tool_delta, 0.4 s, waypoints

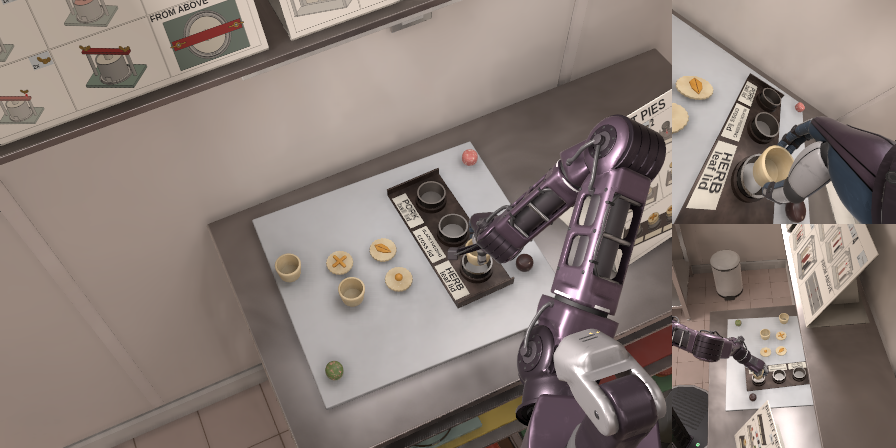R 162 1275 794, 0 100 0, -4 0 100, 44, tips 13 11 105, 20 67 106, 6 68 105, -8 35 51, -18 34 47. Base. Camera 1374, -7 83 56, 100 9 0

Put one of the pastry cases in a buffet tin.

R501499512500500500485t500504500i500498500m500498500r500500500l500500500 B500500500
